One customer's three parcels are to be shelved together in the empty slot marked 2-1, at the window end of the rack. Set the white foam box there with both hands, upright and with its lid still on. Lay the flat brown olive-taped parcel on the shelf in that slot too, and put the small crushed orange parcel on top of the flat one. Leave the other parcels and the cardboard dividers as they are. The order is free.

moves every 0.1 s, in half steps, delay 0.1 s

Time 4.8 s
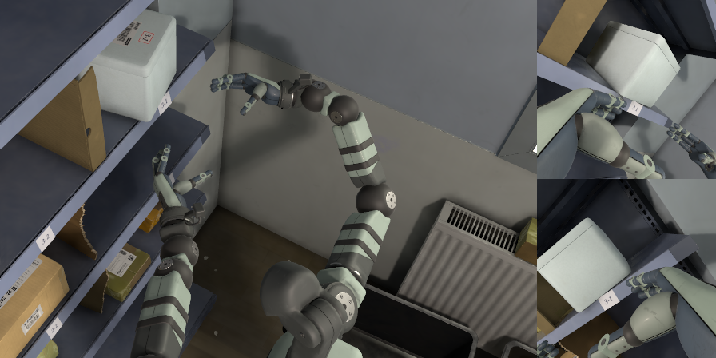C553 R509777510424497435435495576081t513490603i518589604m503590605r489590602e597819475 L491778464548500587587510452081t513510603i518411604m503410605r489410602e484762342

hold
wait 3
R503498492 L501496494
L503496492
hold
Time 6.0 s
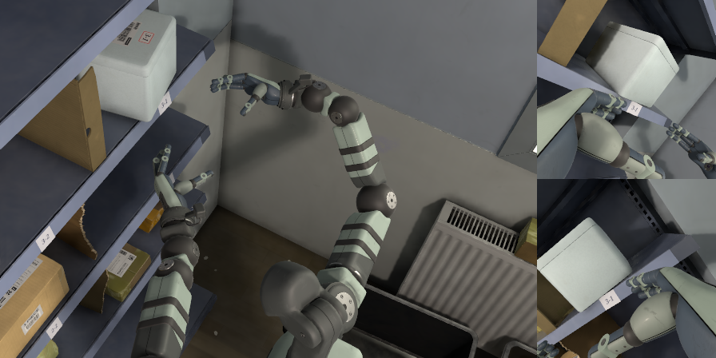C553 R509777510424497435435495576081t513490603i518589604m503590605r489590602e597819475 L491778464549500587587510452081t513510603i518411604m503410605r489410602e484762342

L501498496t550441483i503476485m500477493r498483492
Lt534424466i504474479m500471487r497478488
Lt502429461m500477487r497476484
Lt485454473i502490490r498486489
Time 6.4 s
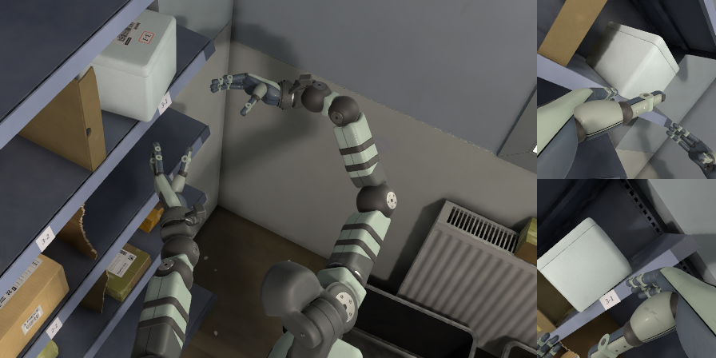C553 R509777510424497435435495576081t513490603i518589604m503590605r489590602e597819475 L491778464549500587587510452051t567448584i521387589m503384597r487392594e484762342

Lm500492492r499492493
Lt490493497i500497496m500495494r499496495
Lt493496499i500498497
Rt515507502i501506498m500503500
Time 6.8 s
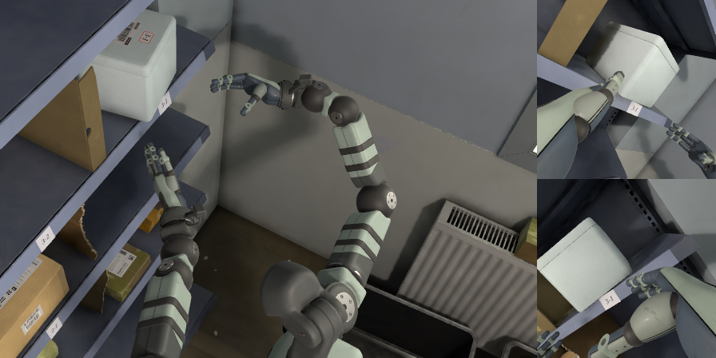C553 R509777510424497435435495576081t513490603i518589604m503590605r489590602e597819475 L491778464549500587587510452026t550415564i522381584m503373587r486380583e484762342

Rt540533497i502517491m500513497r499506498
Rt551559483i503524485m500527490r498518492
Rt534576466i504526479m500528488r497522488 Lt500499499
Rt502570461m500526484r497523484 Lt501500499
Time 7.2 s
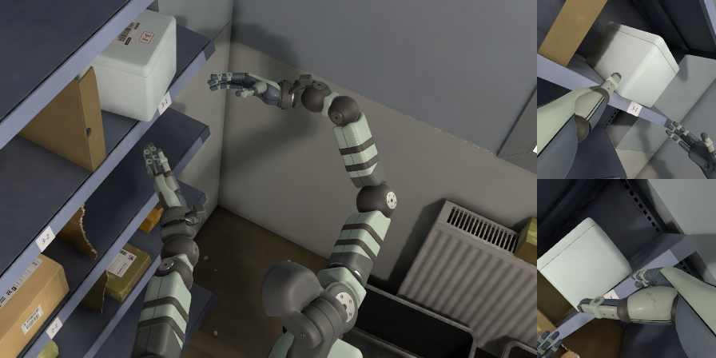C553 R509777510424497435435495576068t559526597i520606595m503608600r488601598e597819475 L491778464549500587587510452024t546413564i522382584m503372585r485379582e484762342

Rt485546473i502510490m500514490r498515488
Rm500508492r498509491 Lt499499500
Rt489510494i500503496r499505495 Lt500500499
R501496496t493504498i500502497
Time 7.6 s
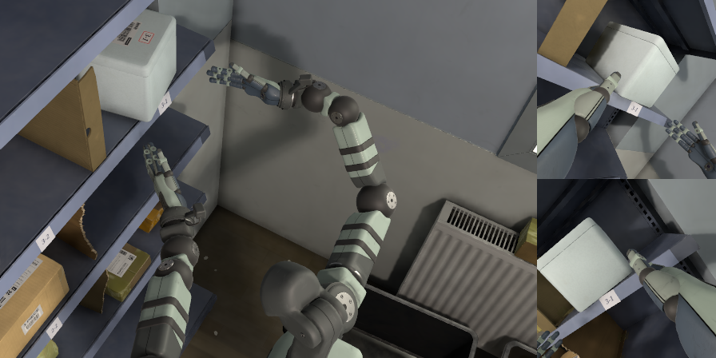C553 R509777510424497435435495576027t552584564i522619584m503628587r485620584e597819475 L491778464549500587587510452024t547413563i522382584m503372585r485379582e484762342

R501488496m501500500e498488502 L501490496t497499500e507490505
R502474496m501499500e498474502 L501474496t499499500e507474505
R502460496e498460502 L502458496t496498500e501464504
R501446494e494452503 L502448496t499500500e502458502
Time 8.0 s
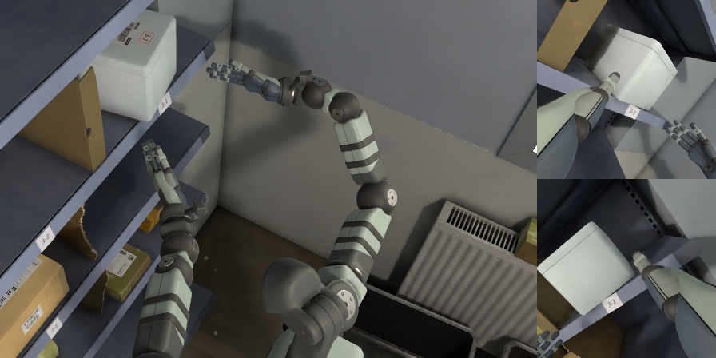C553 R509773510424497435435496576022t546587563i522618584m504625591r485622582e597816475 L491774464549500587587510452023t546412562i522382584m503372585r485379582e485759342

R499448494m500505494e492452503 L501448494t501500500e502458502
R501456496e496456501 L501456496t501501500e499460504
R502458496e500458500 L501458496t502501500e499460506
R502456496e500456500 L502458496e501460504
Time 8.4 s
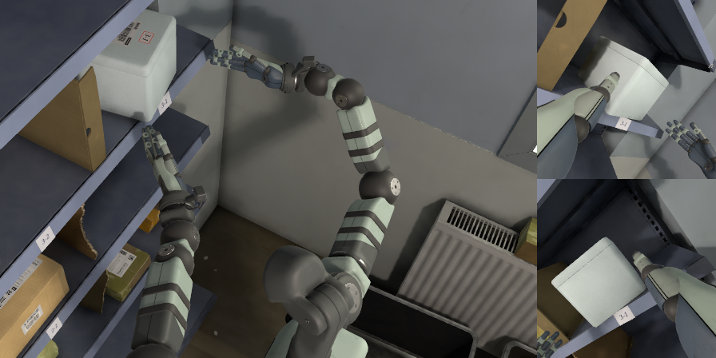C553 R509762510424497435435496576022t546587563i522618584m504626589r485622582e596806476 L491764464549500587587510452023t546412562i522382584m503372585r485379582e485750342

R502460496m500499500e500458500 L502460496e501462504
R501470496m500502497e504464499 L501468496e497464508
R501484496m500499500e504478499 L501484496e497478508
Rm500504495
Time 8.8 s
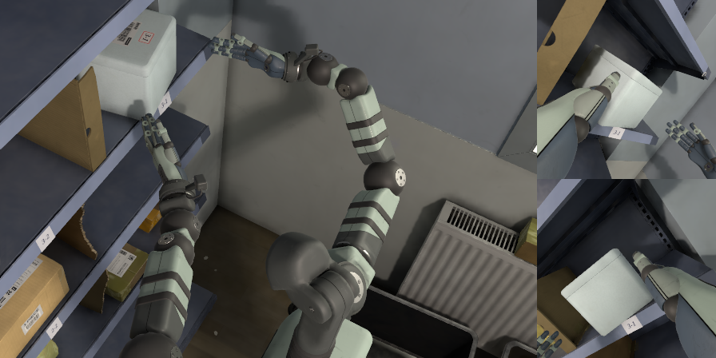C553 R509755510424497435435495576022t546587563i522618584m504625591r485622582e596798475 L491756464548500587587511452024t547413562i522381584m503372585r485379582e485741342

hold
hold
hold
R488496500500496500500 L496496501500502498500
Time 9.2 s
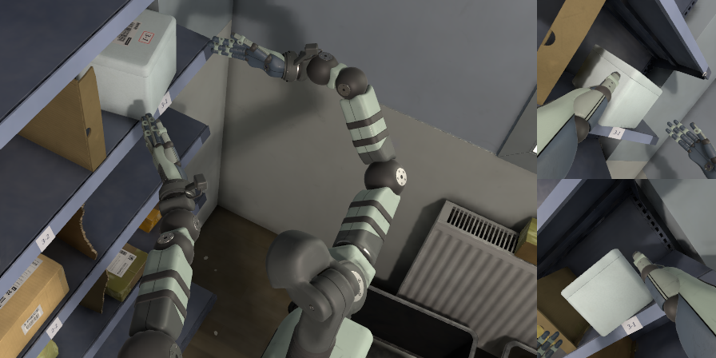C553 R509755510424497435435496576022t546587563i522618584m504626590r485622582e597797475 L491756464549500587587510452024t547413562i522381584m503372585r485379582e485740342

R471496508500492500500 L487494508498502498500
R445498519502486500500 L473494523497502496500
R426500529502482500500 L464496532495504493500
R416500530500484498500 L451496534495504493500
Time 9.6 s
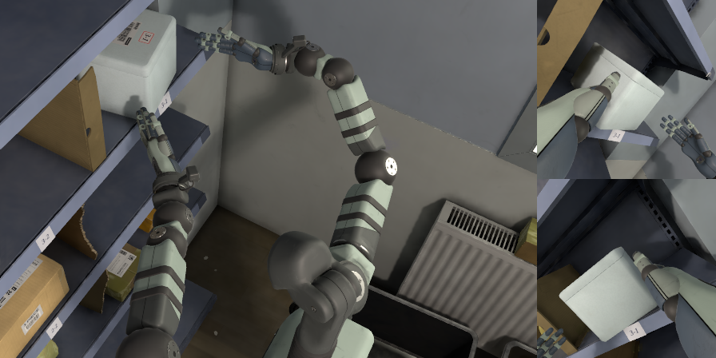C553 R501755513430497429429495570023t546587563i522618584m504626589r485622582e590792478 L487755468550501587586507450024t547413562i522381584m503372585r485379582e483742344

R416500524500490498500 L441494533497504496500
R426496513502494500500 L442496527
R437496504 L449496522
R456496494 L469496522i500499499
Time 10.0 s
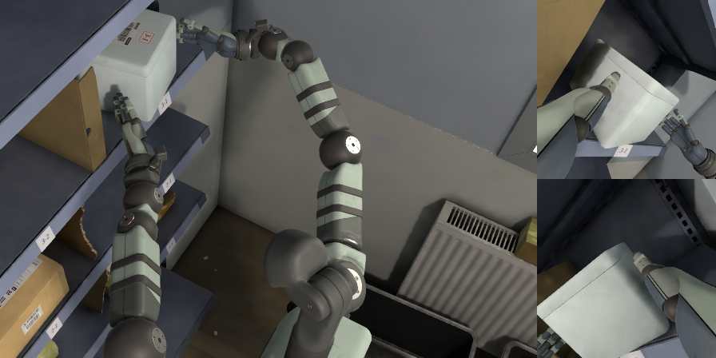C553 R482755519436498423424495564023t546587563i522619584m504626589r485622582e570782480 L474755476552501585585503448024t547413562i522381584m503372585r485379582e479748350

R474496485 L491496523
R487496476 L507498521i500498498
R495498475 L514498518
R499498474500502500500m500502497 L513498510
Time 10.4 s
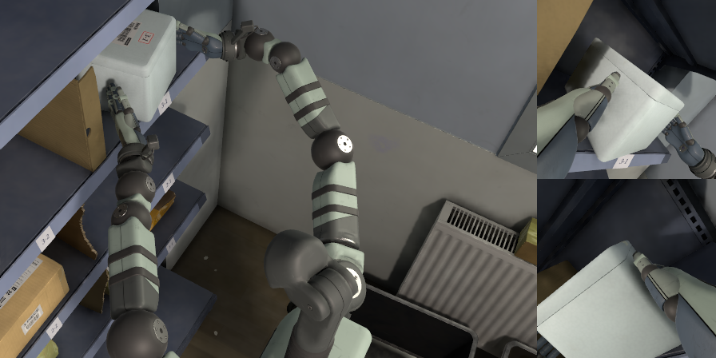C553 R477755516435498424424495565023t546587563i522619584m504627588r485622582e566782480 L473755482552501585585504448025t547413562i522380582m503371585r485379582e479753356

R503498474500502500500m499502497 L510498499m501500500
R514498470500504500500i501501499 L517498490500504498500m501500501
R529498465500508500500i501500499 L526498483500506500500
R541496461500510500500i501500499m499500499 L535496478502508500500
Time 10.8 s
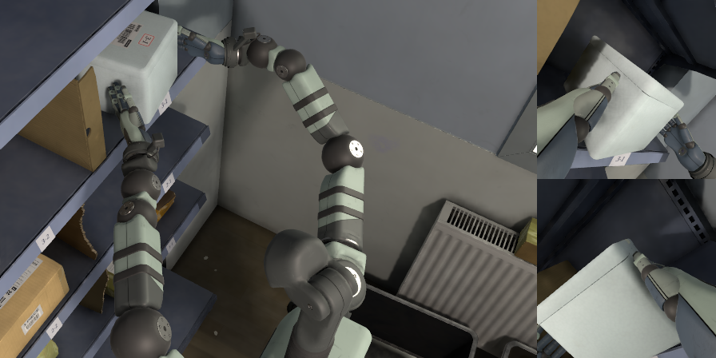C553 R478755513432498427427495568026t546587563i522621581m504629585r485622581e572786481 L474755482552501585585503448027t547413562i522379581m503367580r485379582e480753357

R547496460500512500500i500499500m499500499r500499501 L539496477502508500500m501505507
R545496459500512500500m499497502 L535496476502508500500i500502502m501507508
R539498463500510500500i500499500m499499498 L531496478500508500500i501500500m501507508
R527498475500506500500i500500499m499497501 L521496480m501507508
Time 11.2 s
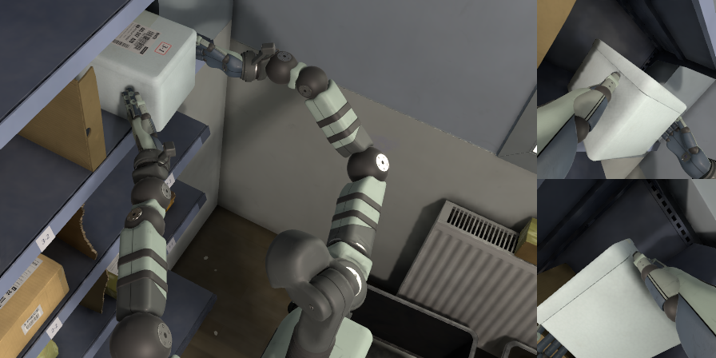C553 R488755506424498434435495576025t546587563i523621580m503629586r485622581e587793479 L481755478555501583583504445026t547413562i522381583m503369583r485378581e480750353

R518498488500502500500i500501499m500498500 L510498481i500499499
R515498506i500500501m500501497 L495498477502500500500i500499499m502504505
R516498520500500500500m500500499 L485498474502496500500i500499499
R509498523i500499502m500501500 L483496476500496500500m500499498
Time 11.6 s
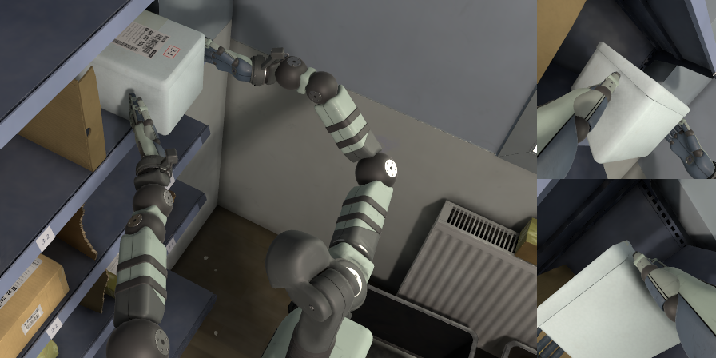C553 R492755506423498436436496577025t546587563i523621580m503629584r485621582e592795477 L482755474555500583583504445023t547413562i522380582m504374589r485378581e479748350

R500498518500502500500m500502500 L484496482500496500500m499497496
R478498515500508500500m501501501 L482498496500496498500
R454498516500512500500m501499502 L477498507499496496500
R435498520500512502500e452492514 L470498516499496496500
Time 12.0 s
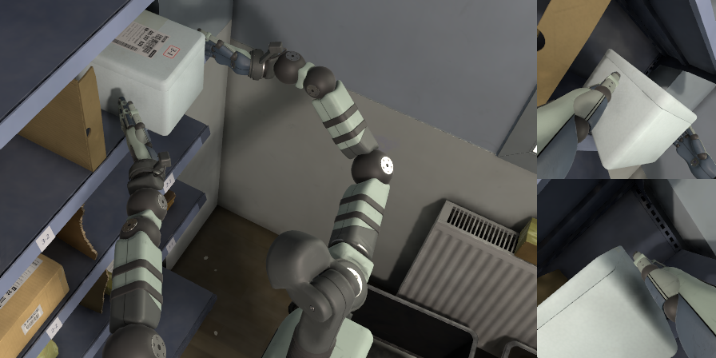C553 R489755511421498439439496579026t546587563i523621581m503630583r485621582e589793478 L478754472553500585585503447025t547413562i522379581m504372586r485378581e478747347

R429500519500512502500 L465498520498496498500
R438502512500510500500 L471500523
R455496502500506500500 L483496522500498500500
R475494489 L502496518
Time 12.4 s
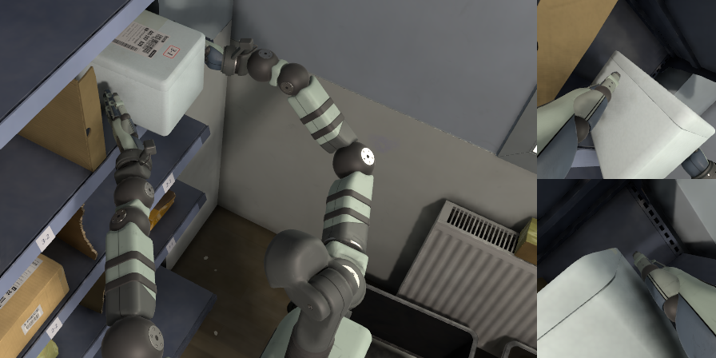C553 R474755516416497445446496584025t546587563i523620581m504629585r485621582e579791481 L471755478551500586586500449025t547413562i523379581m504372586r485378581e477751352

R488496480 L514496516
R493498477 L518496514
R491498477 L516498514
R490498481 L513500510
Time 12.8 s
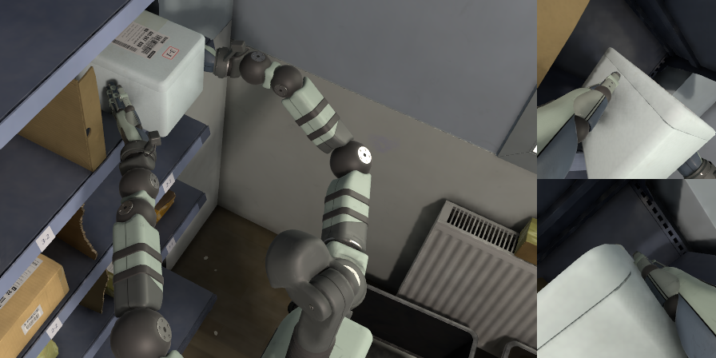C553 R472755513416497446446496584025t546587563i523620581m504629585r485621582e577791481 L473754482550500587587501450027t547413562i523379581m503369582r485378581e479753357

R490498483t501500500 L513500508i500502502r500501501
Lm501505506r500501502
R494500487 Li500502502m501506508r500501502
Li500502502
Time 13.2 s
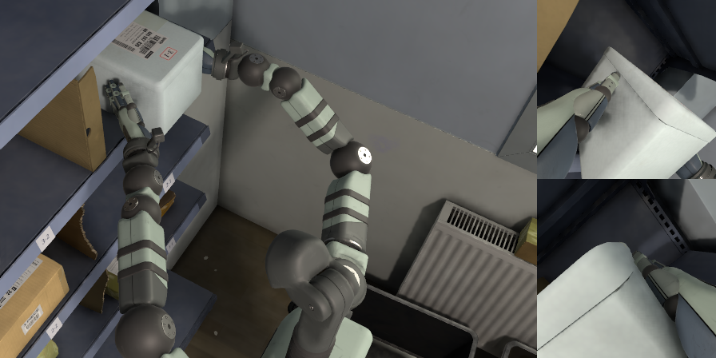C553 R471755512416497446446496584025t548587562i523620581m504629585r485621582e577791481 L473754484548500587587501452028t547413562i523378580m503367580r485377580e481753359

Lm501507509r500502502
R495500489 Li500502502m501506507r500502503
R495498489t498501500 L510498499i500502502m501508509r500502502
R496494487 L512496502m501508510
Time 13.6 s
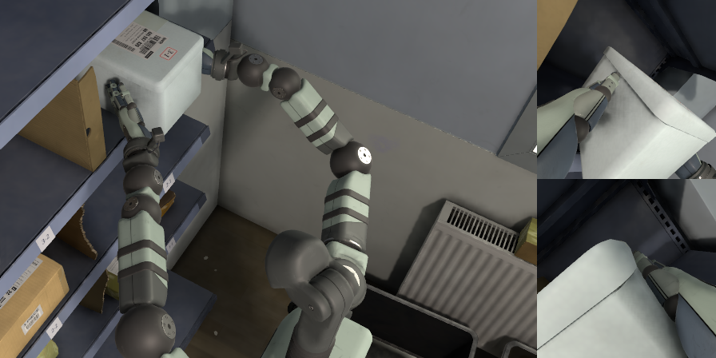C553 R470755512416497446446496584025t548587562i523620581m504629585r485621582e577791481 L473754484549500587587500451027t547413562i523379581m503368581r485377581e481754359

R496484487 L512484502i500502502m501508509r500504504
R496474487 L514474500m501508510r501505505
R496472485 L516472500i500502502m502510510r501501501
R494476483 L518476498r501500499
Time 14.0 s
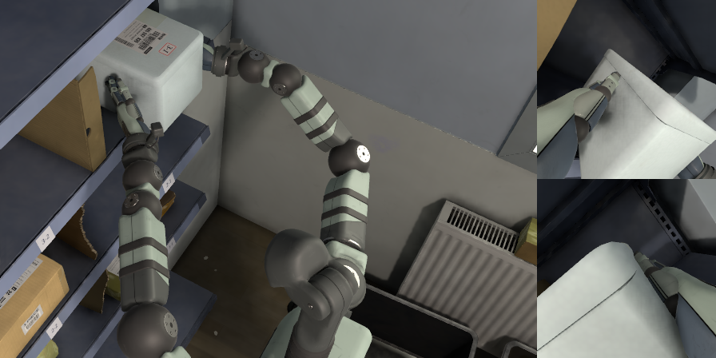C553 R471752512416497447447496585024t546588562i523621581m504629585r485622582e576790481 L472751484548501588588500452025t547413562i522381582m502370584r484380584e482753359

R492484481 L518484498i500499500m503510510
R492492483 L518492500502508500500m504508509r502500498
Rt501499500m500499501 Li500501501m504509510r502500499
Rt501499501 Li500501500m504510510r502501499
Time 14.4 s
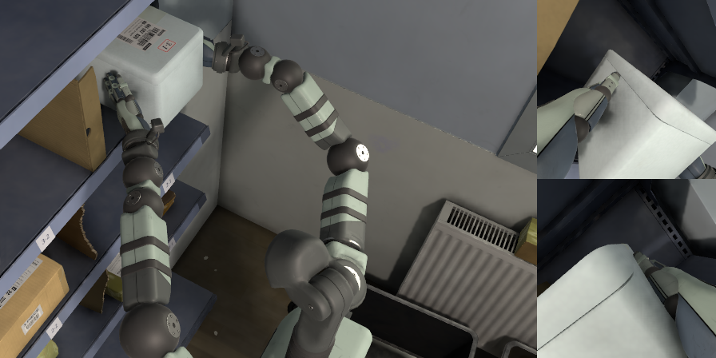C553 R471750512415497447447496585025t546588562i523621581m504629585r485622581e575788481 L472749484547501588588500453027t547413562i522379581m503368582r484378582e483753359

Ri500499501 L518496500i500501501m504510510
Rm499499501r501499501 Li500502502m504511511r502504502
R495496479m499499502 L520496499r502502500
R505496474 L531496494m504513514r502502501
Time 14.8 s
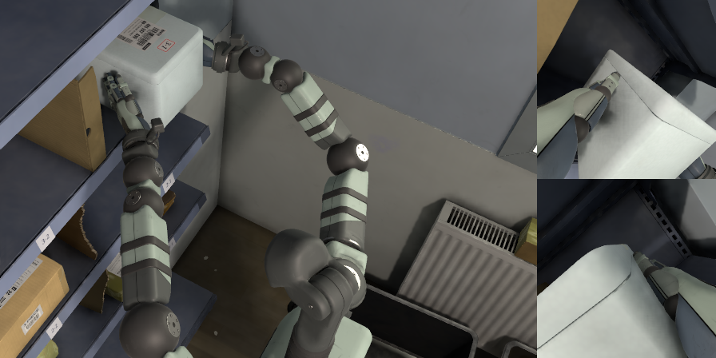C553 R471750512415496447447496585025t546588562i522621581m504629585r485622581e575788481 L472749484547500588588500453027t547413562i522378580m503368581r485378580e483752359

R518494468i500499501 L546494486i500503503m504514514r501502502
R542492457504498501500 L568490474502514502500
R561490447m500498502 L585488464m505514514
R572490441504496501500m500497503 L598488458504514502500i500502503r500499499
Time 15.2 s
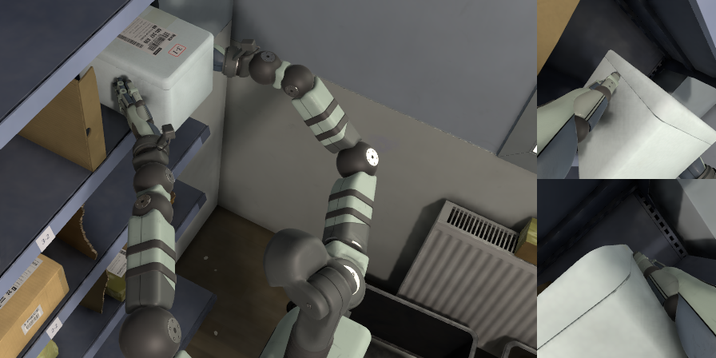C553 R478749508415496448448496585025t546587562i522620581m503629586r485622581e581790480 L479748480548501588588500452027t547413562i522379580m503368582r486379580e484748355

R576492439504496501500i500499501m500498502r500499501 L603490454504516502500m505514514r500501503
R578496439m501500500 L603494454502518502500i500502503
R576500439t501499501m500499500r500499502 L600498456502518502500i500504504m505515515
R576504441i500499502m500499500 L600502456502518502500i500504504r500503503e523480477
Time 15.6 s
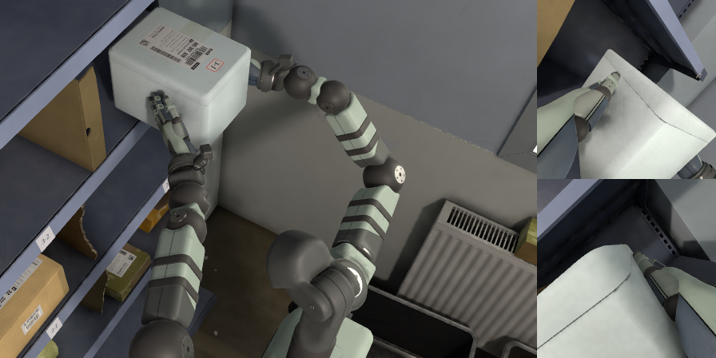C553 R497748499415495448448495585025t546587562i522620581m504629586r485622582e596796476 L497748470551500586586501449027t547413562i522379580m503368581r486378581e488740346

R573514445i500499502m500499501 L600510458502520500500i500504504m505516516r500503503e523482481
R565532450m500498502 L591530465502518500500m505517516r500502503
R550552456i500499501r500497503e561540451 L578550474502518500500i500503504m506517517r500501502
R530576468i500498502m500499502 L558572487i500503504m506518517r500502503
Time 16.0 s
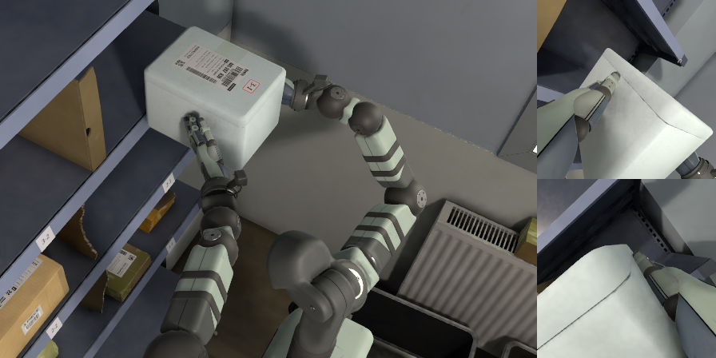C553 R514753491415495448448494585025t547587563i522621582m504629585r485622582e609804468 L513753461555500584584501445026t547413562i522380581m503368582r486378582e494735341

R513590477 L541588497500516502500
R500598484i500499500m500499502r500499500 L528598504m506520518r499503503
R492602487m500499501r500499500 L521600507502516500500i500502503m506521519
R492602487502494500500m500498502 L521602509m506521519
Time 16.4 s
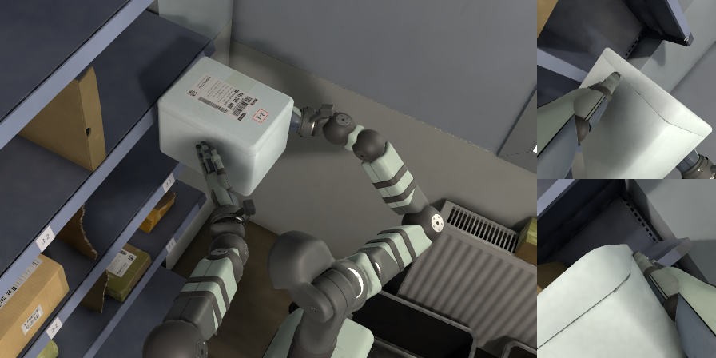C553 R518773491415496448448495585025t547587563i522620581m504629586r485621582e619813457 L518773459557501582582501443026t547413562i522380582m503369583r486379582e493738346

R492602485r500499502 L521600507502514500500m506522519e466560562
R492600485i500500501m500499501r500499502 L521600509502514500500m506523519e448578562
R485598488 L517598510502516500500m506523519e446588560
R474594497 L504592519m506524520e455592555
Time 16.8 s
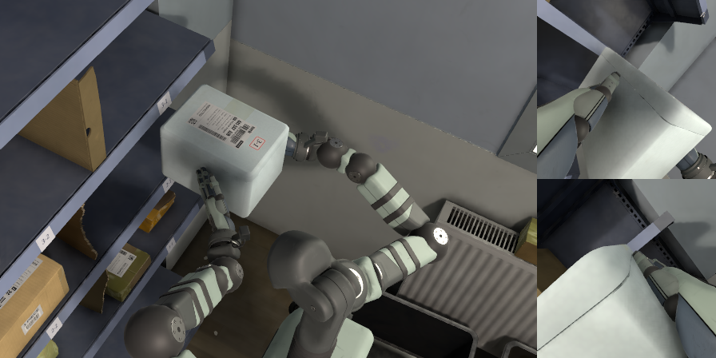C553 R519795492415495448448494585025t547587563i523621580m503630585r485623581e624820450 L518795460558501581581502442026t547413562i522380582m503369583r485379583e484750357

R463586505502496498500i500499502m501498502 L493584527500516500500i501502501e462596548
R449572518 L479572538m506524520r499501501e461598535
R436560526i500499501 L468560546502516500500m506525520e459602523
R428544531i500499502 L457544551502516500500e464598514
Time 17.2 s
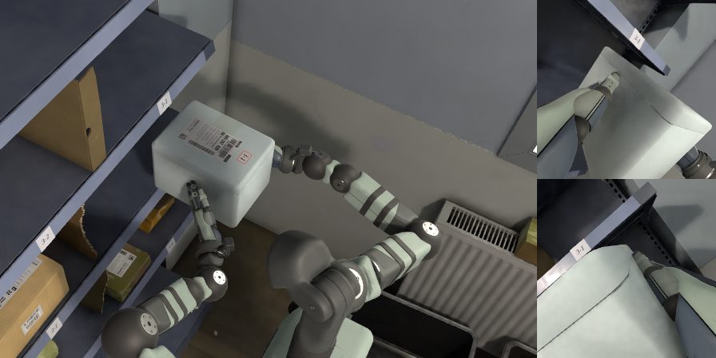C553 R512813499415495447448495585025t547587563i523621581m504629585r485622581e621822453 L511813467559501580580501441025t547413562i523381582m504370584r485380583e473770366

R421532532m500498502r500498503 L451532552502516500500i500502502r500500501e471590506
R417524534 L449524554502516500500m506526520e487578510
R419520532i500499500m500497503e418448572 L451518552502516500500i499502502m506526521r500499500e504562519
R436512524r500496504e422430563 L466512542m505527521r500499498
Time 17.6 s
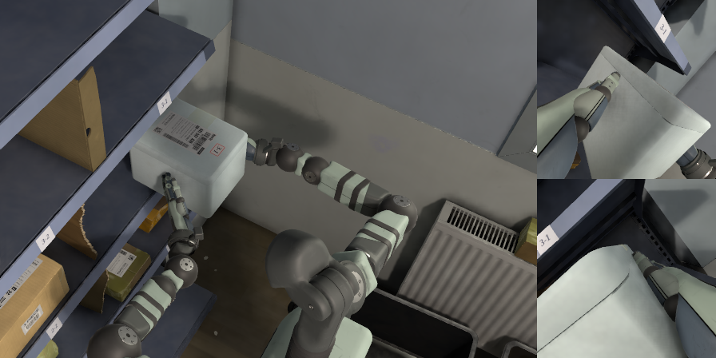C553 R497821510415496447448494585025t547587563i523621581m504629585r485623581e608818466 L495820478561501580580501439025t547413562i523381583m504370584r485379584e466788366

R457508519502500498500r500495505e421412553 L484506532i499501501r500499499
R466500510i500499501m500497504e409406547 L493502527r500498498
R465498504502496500500m500498502r500499501 L491502525i500498499r500498497
R451500506i500501500m500499501 L482504528502514500500i500498498
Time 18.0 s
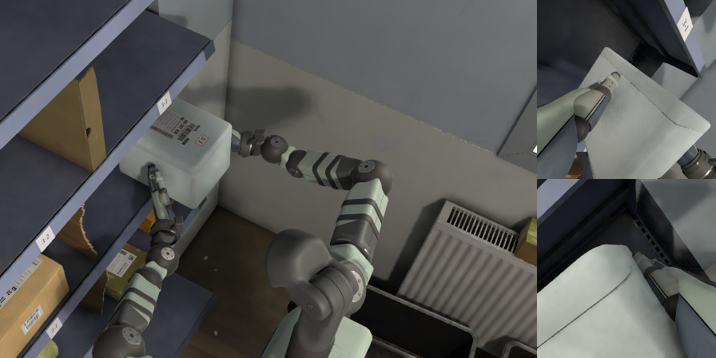C553 R489824518414497448448494586024t547587563i523620581m504628587r485620583e591802478 L487823485561501579579501439023t547413562i522382584m504372587r485379583e467795369

R442506511t501500500r500499500 L476510533i500498498r500498498
R449514508m500498502r500499500 L482514528r500498498
R466520500m501499502 L498518518m504523517
R484518496t501499500m501498503r501498502 L510516501r500498498
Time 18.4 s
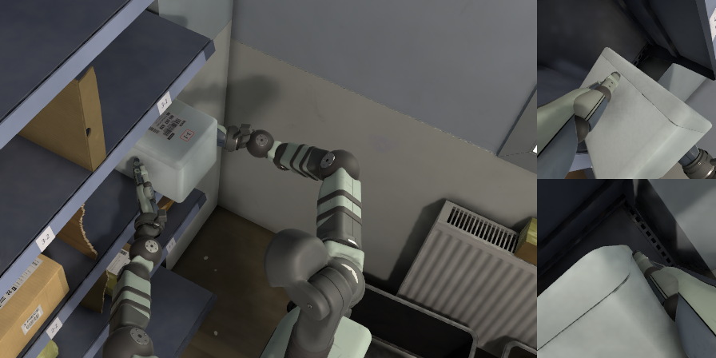C553 R480828523415496447448494585025t547587562i523621581m503629586r485622581e573801482 L478827491562501579579501438024t547413562i522380582m504373588r485378582e470803372

R496512498500496498500t500499500i500497503 L512512485m504522516
R503506508i500499500 L501506474500512498500
R508500519m499500500r500500501 L492500469m501520513
R510498519500500498500m499502498r500501500 L487498472m501512507
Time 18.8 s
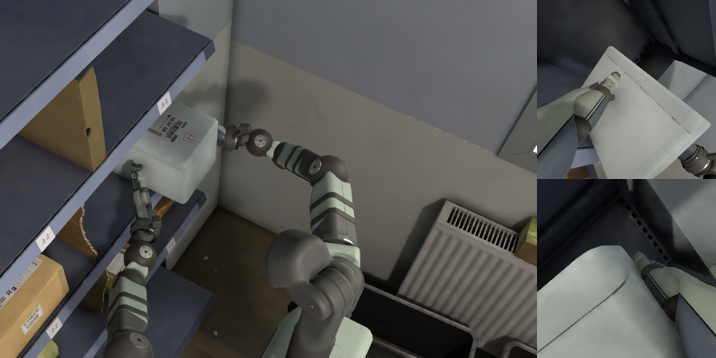C553 R480831526416497446446495584024t547587562i522619583m504627588r485620583e567806482 L477830488564500577577500436016t547413562i522380582m508389600r485377581e470806371

R510498513t498501500i500501499r500502499 L486498480m498492495
R507496505m500501498 L496498487m496482488
Lm496482487
Rm500501499r500501499 Lm497489491
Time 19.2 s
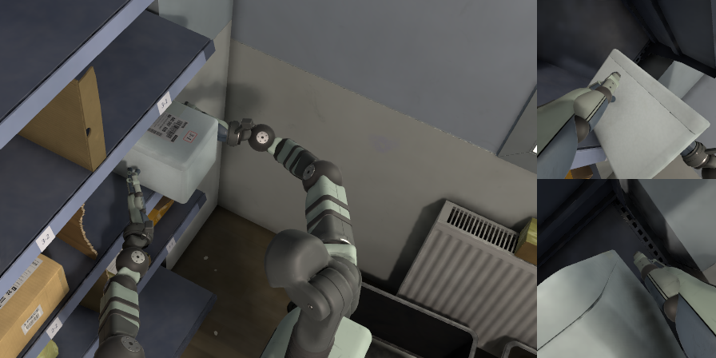C553 R482831530416497446446495584025t546587562i523620581m504628586r485622582e565810482 L474830485566500575575500434019t547413562i522380582m506383597r485378581e467805368

Rt501500500m500501499r500501498 Lm499492492
Rt501500500 Lm499494494
hold
Rt501500500r500501499
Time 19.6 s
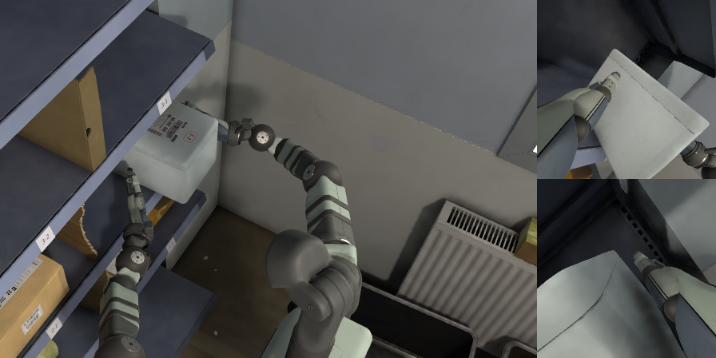C553 R482831530416497446446495584025t546587562i523620581m504629585r485621583e565810482 L474830485566500575575500434024t547413562i522380582m504373587r485378581e467805368

Rr500501499
R501494492
R501492490r500502498
hold
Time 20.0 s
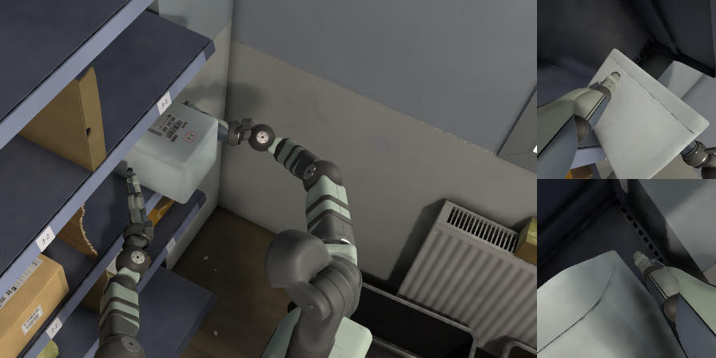C553 R482831530416497446446495584025t547587562i523620581m504629585r485622582e565810482 L475830485566500575575500434025t547413562i522380582m503372586r485378581e467805368

hold
hold
R517498494500500498500 L506498483500498498500
R535498490 L512498467498496498500
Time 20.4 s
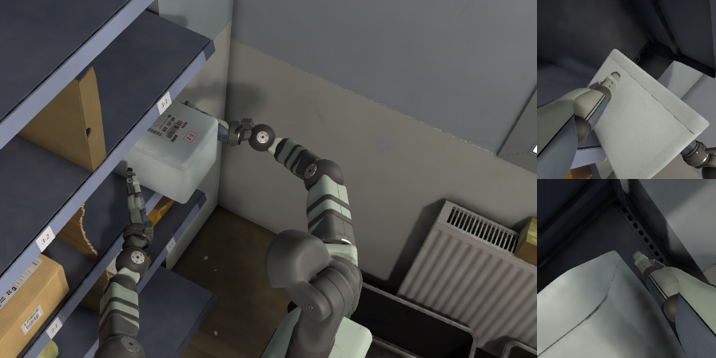C553 R482831529416497446446495584025t547587562i523620581m504629585r485622581e566809482 L475830485566500575575500434025t547413562i522380582m503372586r485378581e467805368

R561498479498500498500 L519496448498494498500
R580498472498502498500 L525496433499492496500
R574498469498502498500 L520496438499492496500
R558500469e577494483 L512498451499494496500
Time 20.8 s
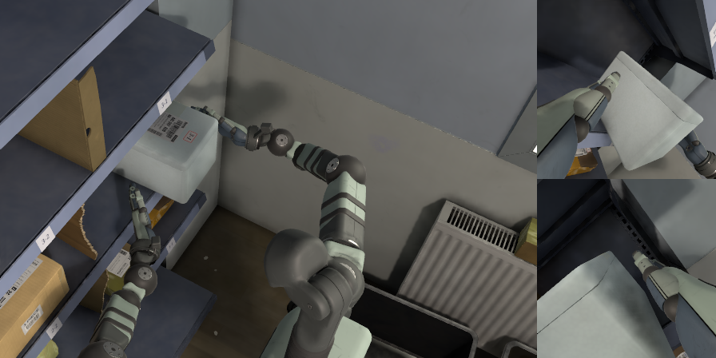C553 R496831527415498447447497585025t547587562i523620581m504629585r485622581e577804481 L478829474562499579579497438025t547413562i522380582m503372586r485378581e460797362

R546502472500500498500e586514475 L507500461497494496500
R546502472e600534458 L505500462497494496500
R557500461500498500500e604548445 L504498454495492493500
R574498453498498498500 L501500444493488489500
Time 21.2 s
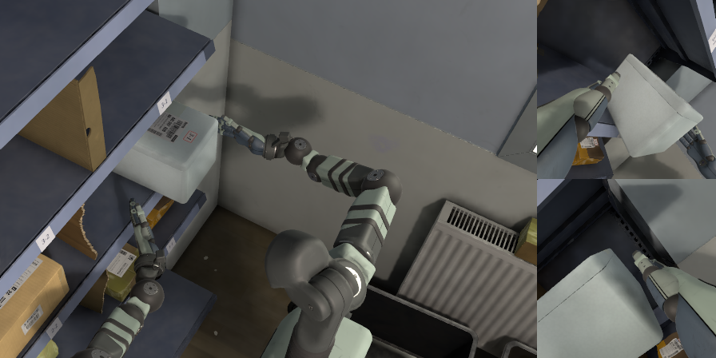C553 R507832521415499447447498585025t547587562i523620581m504629585r485622581e597807475 L479830465557500582582493443025t547413562i522380582m503372586r485378581e457793357

R577500447 L500498437493486489500
R568502438 L498500433492484487500
R543502427 L496500439492486487500
R513504415 L496500449493488489500
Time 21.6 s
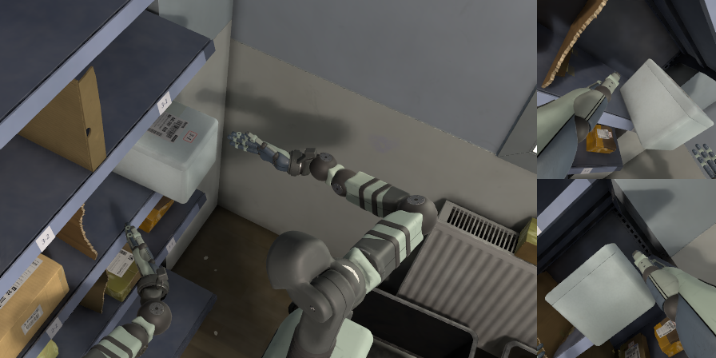C553 R522833509415499447447500585025t547587562i523620581m504629585r485622581e616810462 L479830452548500588586481453025t547413562i522380582m503372586r485378581e452789348

R483504407 L499500464495492493500
R461504406 L501500480499496496500
R450502413 L501500492
R445500423 L501500496
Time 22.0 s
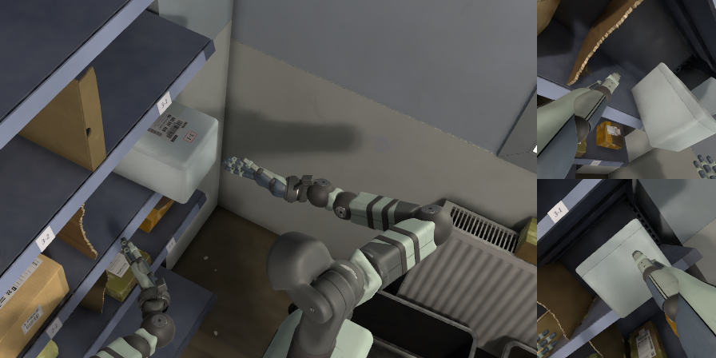C553 R517835489416500446446500584025t547587562i523620581m504629585r485622581e623808454 L478830446543500590588476458025t547413562i522380582m503372586r485378581e450787343

R445500443
R447500473500500498500
R452498500
R455496521498500498500
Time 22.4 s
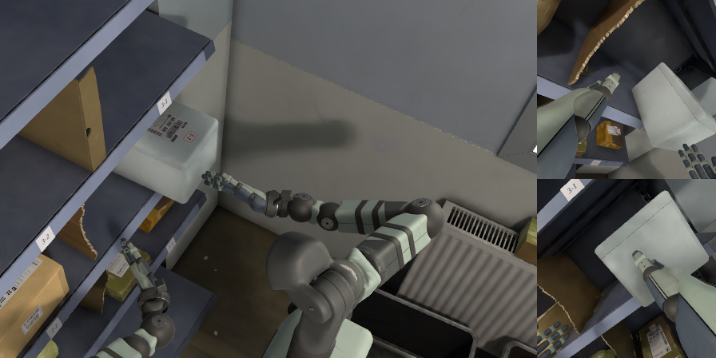C553 R505835480416500446446500584025t547587562i523620581m504629585r485622581e619809459 L478830446543500590588476458025t547413562i522380582m503372586r485378581e450787343

R458496529498500498500
R458496531499500496500
R458496533
R458496533498500498500
